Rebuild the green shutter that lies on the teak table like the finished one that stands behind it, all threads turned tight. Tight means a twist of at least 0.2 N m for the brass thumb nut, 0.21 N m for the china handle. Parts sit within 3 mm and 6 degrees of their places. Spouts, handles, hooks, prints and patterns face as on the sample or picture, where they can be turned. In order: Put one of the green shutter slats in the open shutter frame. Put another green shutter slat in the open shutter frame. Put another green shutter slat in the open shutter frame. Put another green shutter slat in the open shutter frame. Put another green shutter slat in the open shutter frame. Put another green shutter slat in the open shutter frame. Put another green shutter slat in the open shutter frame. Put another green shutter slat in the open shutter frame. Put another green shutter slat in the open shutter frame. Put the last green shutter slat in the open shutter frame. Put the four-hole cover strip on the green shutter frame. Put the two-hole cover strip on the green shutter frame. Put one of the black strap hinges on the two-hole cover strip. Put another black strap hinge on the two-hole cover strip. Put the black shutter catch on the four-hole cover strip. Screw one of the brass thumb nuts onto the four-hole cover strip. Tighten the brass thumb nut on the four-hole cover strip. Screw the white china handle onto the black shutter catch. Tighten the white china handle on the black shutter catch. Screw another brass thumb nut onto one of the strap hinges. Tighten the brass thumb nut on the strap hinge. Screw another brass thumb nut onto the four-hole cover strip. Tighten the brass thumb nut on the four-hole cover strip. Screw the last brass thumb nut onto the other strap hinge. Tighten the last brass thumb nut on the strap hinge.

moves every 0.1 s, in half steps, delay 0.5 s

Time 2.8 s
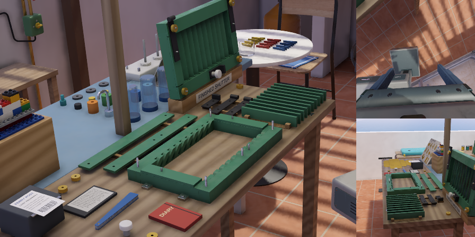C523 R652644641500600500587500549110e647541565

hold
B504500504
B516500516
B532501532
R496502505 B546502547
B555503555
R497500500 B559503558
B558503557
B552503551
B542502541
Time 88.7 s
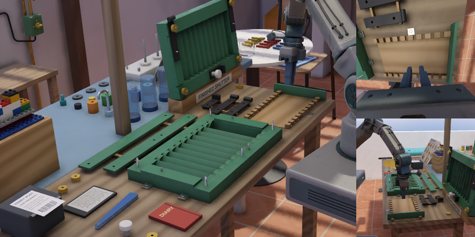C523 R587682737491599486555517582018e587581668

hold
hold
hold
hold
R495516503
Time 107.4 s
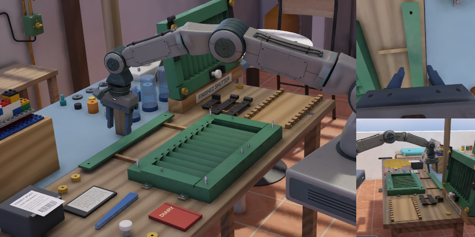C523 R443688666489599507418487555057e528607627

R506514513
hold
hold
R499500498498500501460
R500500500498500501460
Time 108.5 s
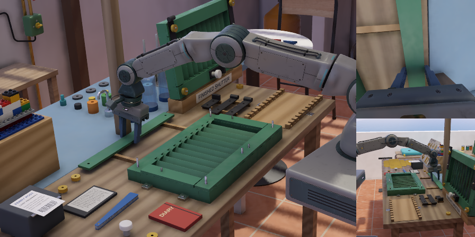C523 R449701678488599507418487555044e530614635

hold
hold
hold
R502480499
R505458497
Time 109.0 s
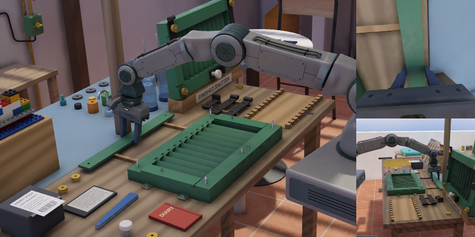C523 R449701678488599507418486555044e530613635

R510434493
R521426488
R552436480
R583456469
R599472466
R597478465
R578486473e542434477
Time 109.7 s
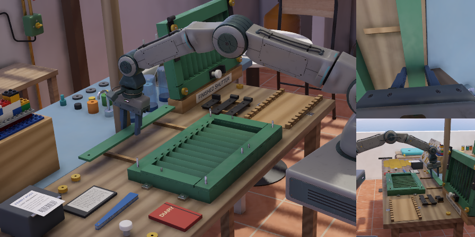C523 R451692677488599507418486555044e531607634

R553492482e528460484
R525498491e513482491
Re503494498
hold
hold
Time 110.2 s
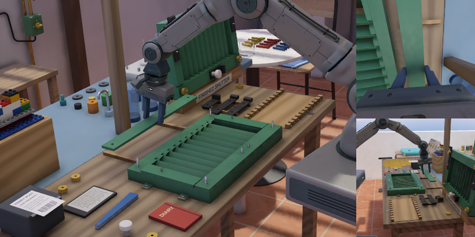C523 R472682670487599508418485555044e544580628

R518502488
R537506476
R548508468
R548510468
R533514478
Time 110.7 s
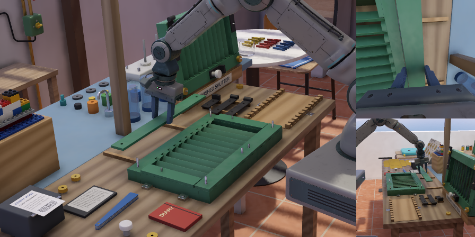C523 R476681668488599507418486555044e547574626

R517516489
R505520497
R502520499
R501518502
R501516502
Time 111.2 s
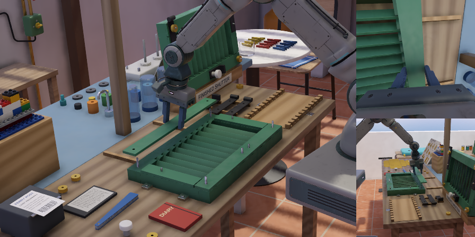C523 R486683662488599507418486555044e551569623

R500512500
hold
hold
hold
R500508500
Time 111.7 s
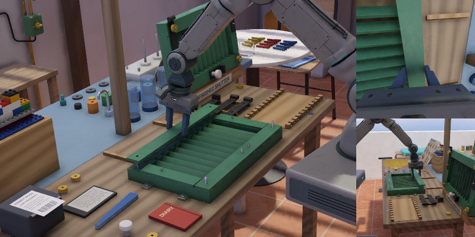C523 R487688661488599507418486555044e551570624

R500518500
R500526500
R500522500
R500514500
hold
hold
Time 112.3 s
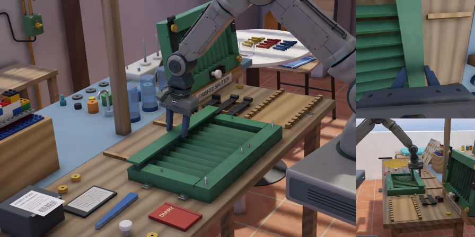C523 R487690661488599507418486555044e550571624

R500502500500500500514
hold
hold
hold
hold
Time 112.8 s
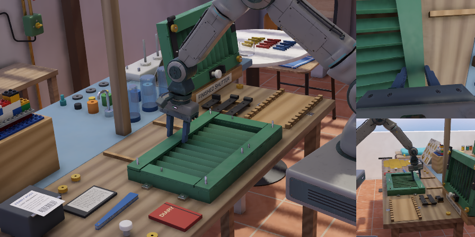C523 R487694661488599507418486555044e548573625

hold
R501484497
R504464502502506499500
R516450521502526499500e515476476
R534454540499550498485e512480478
R548470562496574498500
R559488576496592498500
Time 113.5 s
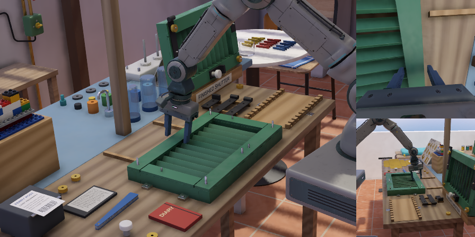C523 R487694661488599507418486555058e548573625

R564500582496600498500
R566502581496600498500
R564500580496600498500
R563500578496600501500
R563500578496598501500e488530529
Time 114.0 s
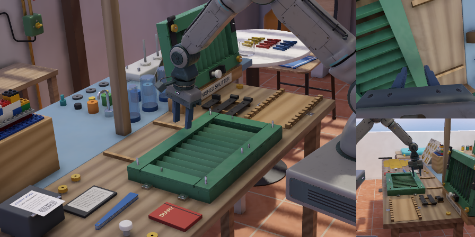C523 R493684669492599510440487579043e551569621

R563500581497598502500e489532534
R559500579497600502500e490534540
R562500579498600504500e495534547
R562502579498600504500
R562502579498598504500
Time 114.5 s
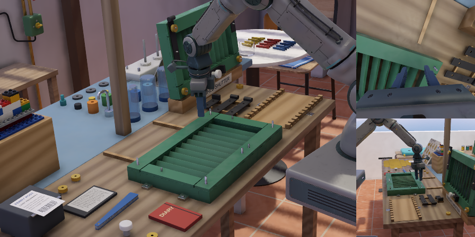C523 R509684690503600508525491597043e549573626

R560500580501598504500
R559502579501598504500
R557512575501596504500
R552526571501588504500
R535536549502560503500
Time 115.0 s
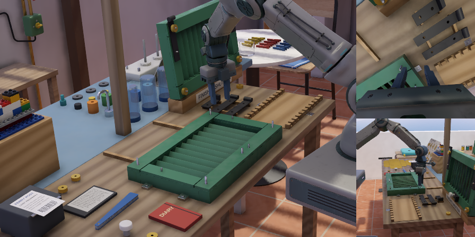C523 R525684711505600502591495541043e547582637

R517536522503530501500e496532519
R504522507e493518504
R500508500e496506501
Re499498498
R500500500500500500500
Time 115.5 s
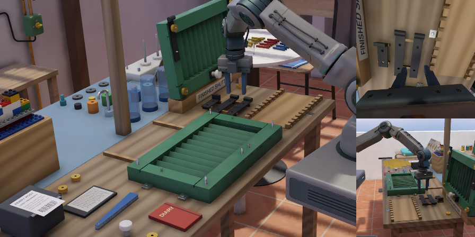C523 R540687731501600499591498458043e550593652

hold
hold
R503510501500502500500
R503524501
R501534502500502500500
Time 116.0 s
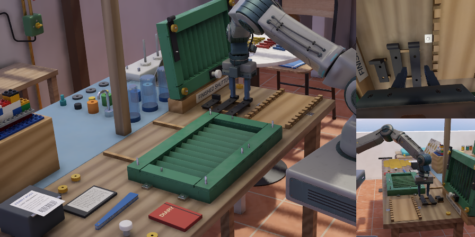C523 R542692734501600500584499446043e549597654

R501534502
R500530500
R500526500
hold
R500504500
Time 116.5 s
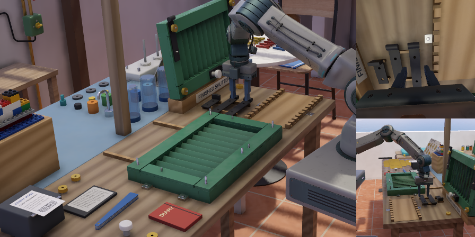C523 R542694734501600499584499445043e549598655

hold
R500500500499500503460
R500500500501500502460
R500500500500500500468
hold
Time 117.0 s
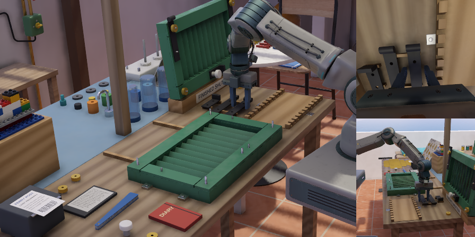C523 R542701734501600499583499445043e549602657

hold
hold
R500478500
R499454498500498500500
R490434485500478500500
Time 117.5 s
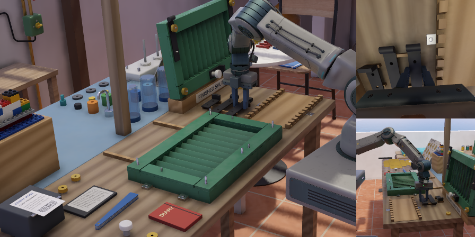C523 R542702734500600500583500445029e549602657

R482434469500452500500e499450465
R468450452500424500500
R461468442500404500500
R457480435500396500500
R459482434499396498500
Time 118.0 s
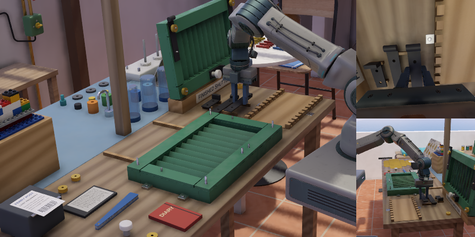C523 R542696734500600499584500446029e550599656

R459482434499396498500
R458482437500398500500e509462466
R465484447500412500500
R473488458500432500500
R486494478497462499500
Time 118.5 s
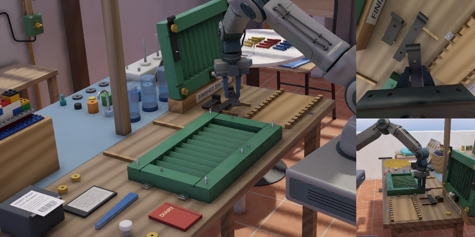C523 R533686720500600500598500520029e550586646

hold
R500500500500500500500
hold
hold
R491502487
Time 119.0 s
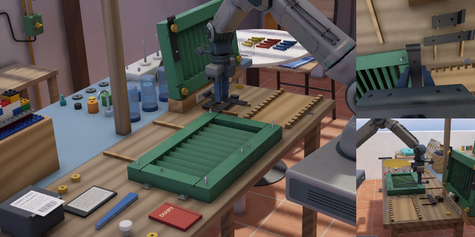C523 R524682706501600500557500582029e553576638

R481506472
R475510466
R481512472500498500500
R487516484
R496516493
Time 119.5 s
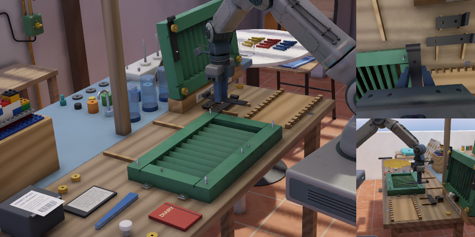C523 R524682706501600500556500583029e553576638

R499516498
R502516499
R500518500
R501520502
R501522502
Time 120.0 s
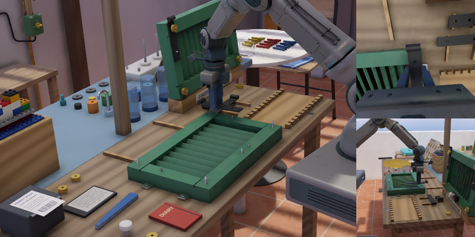C523 R520685699501600500555500584029e551576634

R502522499
hold
R500504500
hold
hold
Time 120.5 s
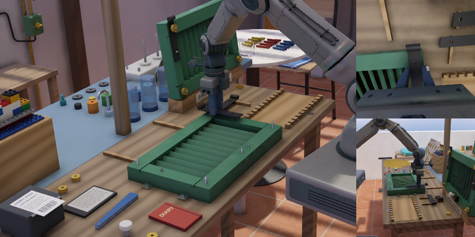C523 R520691699501600500555500583029e550578636

R500500500500500500514
hold
hold
hold
hold
hold
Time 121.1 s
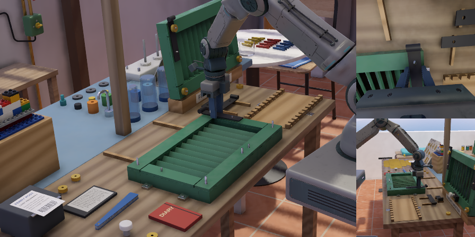C523 R520693699501600499555500583029e549579637

R500480500
R499458503500504500500
R505440518500520500500e506484487
R511440538500542500500
R517460566500570500500
R522484584500590500500
R525498596500598500500
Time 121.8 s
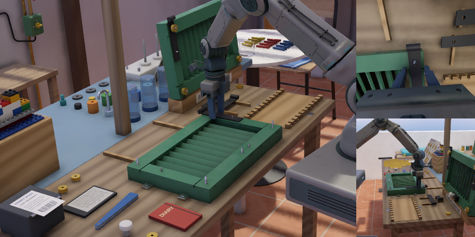C523 R520692699501600499555500583043e549579637

R525500596500600500500
R525502596500602500500
R523508593501600502500
R523528586503592501500
R520546573502578499500e506582556
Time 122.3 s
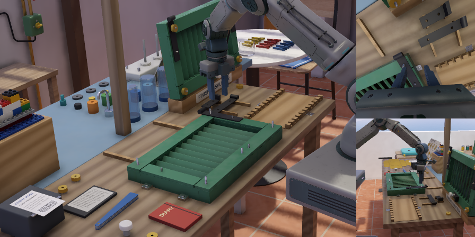C523 R523680711501600499587500550043e549580639

R511554546500550500500e502566539
R503546519501522502500e499538520
R499524503
hold
hold
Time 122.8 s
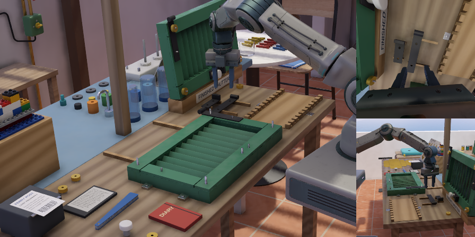C523 R529683735500600499594500465043e550597655

R503498501500500500500
R503502501
R503512501
R503524501
R504532502
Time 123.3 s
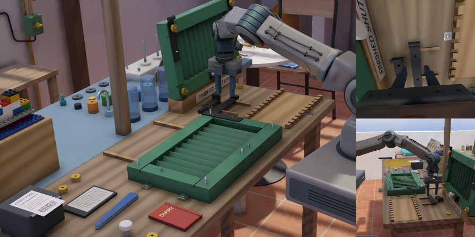C523 R530692741500600500583500444043e550607660

R503534501
R500532500
R500526500
R500514500
hold
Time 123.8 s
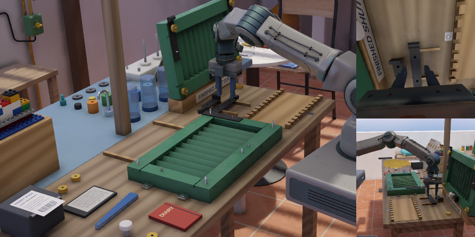C523 R530694741500600500583500444043e550608660

hold
R500500500500500500460
R500500500500500500460
R500500500500500500462
hold
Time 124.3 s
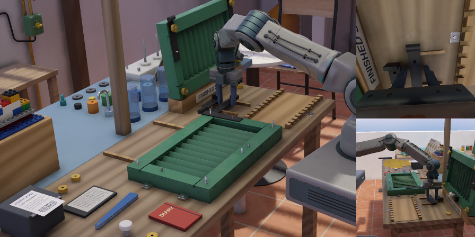C523 R531701742500600500583500444043e549612662

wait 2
R500478500
R499452498
R493422486500494500500
R484412468500488500500
R463432433500474500500e475434437
R447466401499462498500e464438416
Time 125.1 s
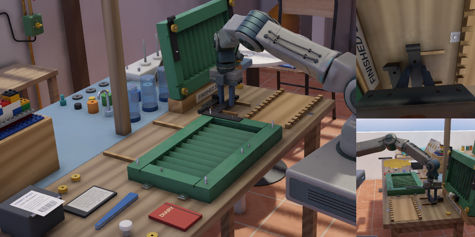C523 R531701742500600500583500444029e549612662

R436490382499456498500e461444408
R435496380500454500500
R439496382500454500500
R437496383500456500500
R437496383499456498500
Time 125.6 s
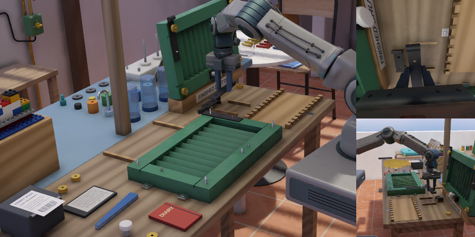C523 R527685735500600500588500452029e548599654

R437496383499456498500e490470423
R437496383500454500500e492474426
R438496380498454501500e496476428
R439496382498454501500
R437496383500456500500
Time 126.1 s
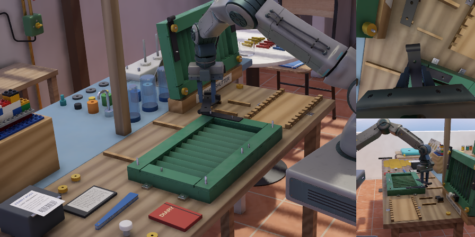C523 R511683704500600500600500491029e541586631

R437496383500456500500
R439496382500456500500
R437496383498454501500
R437496383498454501500e494502447
R440498387500458500500
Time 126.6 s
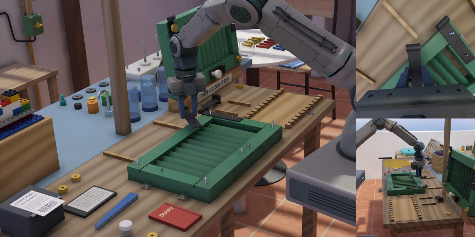C523 R495683673500600500595500532029e539579612

R444498393500460500500
R455496417500468500500
R471496445498480501500
R485498474500490500500
hold
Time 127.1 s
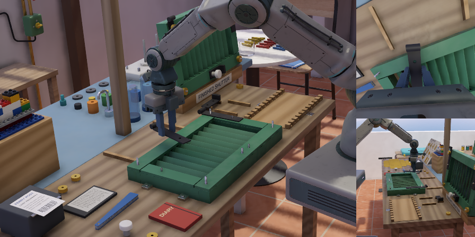C523 R479682643500600500574500567029e539576598

R500500500
hold
R501500497
R491502487
R482508473499500498500
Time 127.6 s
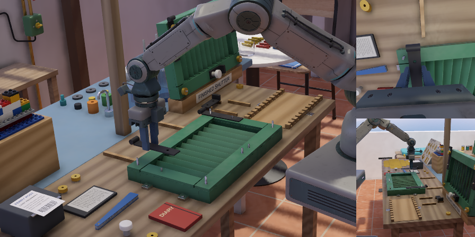C523 R469682624500600500556500583029e537578590

R478512467
R481512472
R489514483498500501500
R496516493
R500516500
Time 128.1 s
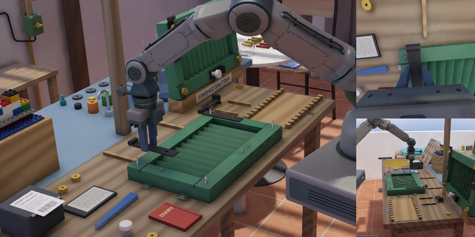C523 R468682622501600500556500583029e537579590

R501516502
R501518502
R500520500
R500522500
R500520500
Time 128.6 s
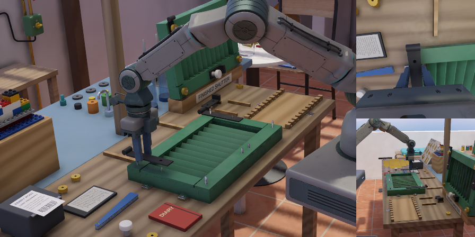C523 R465686617501600499556500583029e534583588

R500512500
R500504500
hold
hold
hold
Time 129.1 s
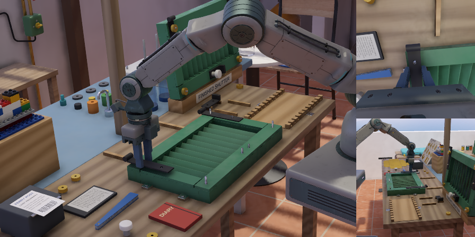C523 R465692617501600499556500583029e533585588

R500500500500500500514
hold
hold
hold
hold
hold
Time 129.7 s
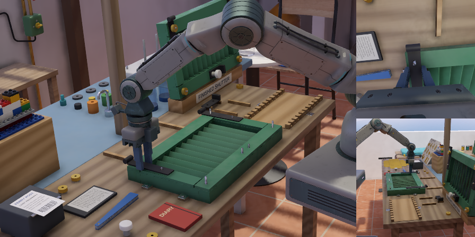C523 R465693617501600499556500583029e532586588

R503476501
R503454505
R512438526500508500500e518472502
R524442554499518498500
R537462586497530499500
R545484609498538501500
R552498619498542501500
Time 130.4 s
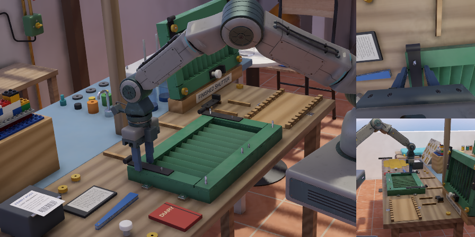C523 R465692617501600499556500583043e533585588

R552500619499540503500
R553500621499542503500e504500553
R551500622499542503500e499506553
R550502620500542500500
R550500620501542502500
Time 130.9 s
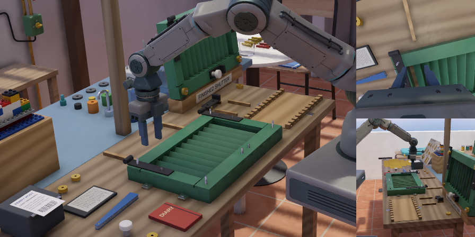C523 R472680633501600498571501571043e537579595

R551498622499540503500
R552500619499540503500
R553502621501542502500
R550500620501542502500e505532566
R550498620501542502500e507536569
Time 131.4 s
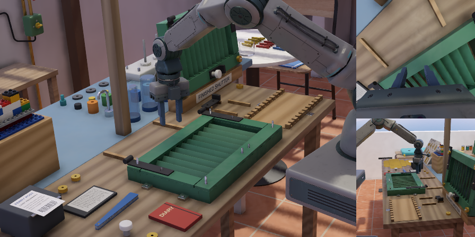C523 R485680664498600497592503540043e538579609

R551500622501542502500e512540573
R553500621502542503500e517540577
R553500621502542503500e522546581
R551500622502542503500e527552585
R550504620501540502500e534562588
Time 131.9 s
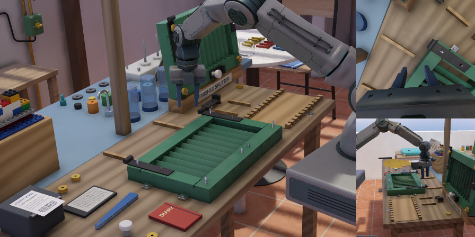C523 R498680696495600499600505503043e539585627

R549520611501538502500e537570586
R541536595502532503500
R525546560502520503500
R510544527501510502500
R499526506
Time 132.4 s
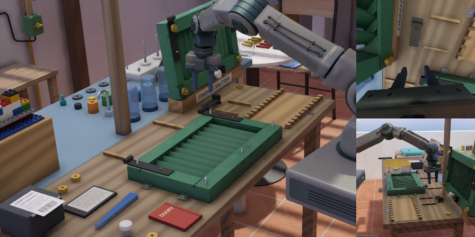C523 R511680728493600502594507466043e544597648

R498510501
hold
hold
hold
hold
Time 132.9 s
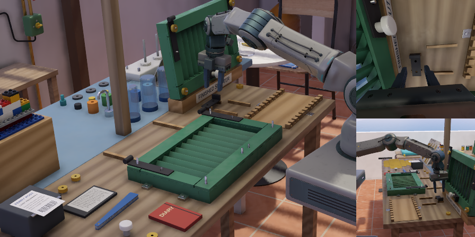C523 R519689748493600504583508445043e552612664

R501514502
R501528502502500499500
R501538502
R498538501
R498538501
R497530502
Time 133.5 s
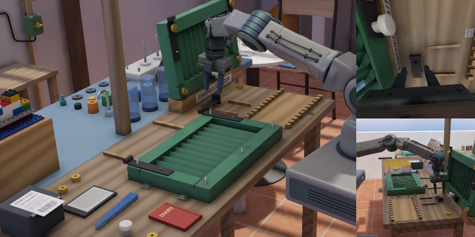C523 R519690748493600504583508445043e552613664

R498518501
R500506500
hold
R500498500500500500460
R500500500500500500460
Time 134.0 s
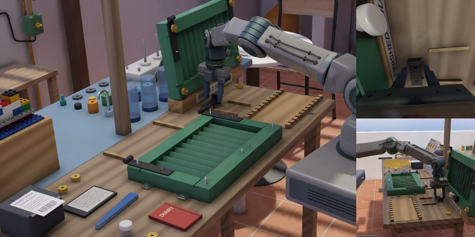C523 R519700748493600504583508445043e551618665

R500500500500500500460
hold
hold
hold
R502480499
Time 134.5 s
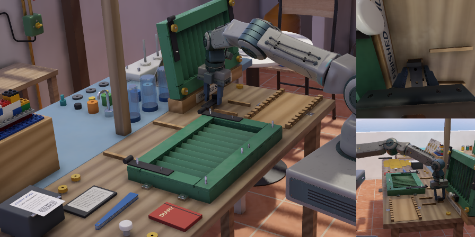C523 R519701748493600505583508445031e552619666

R503456498
R505428497
R505420489
R508436454e477428451
R512462416
R512482387
R512492377
R515498373
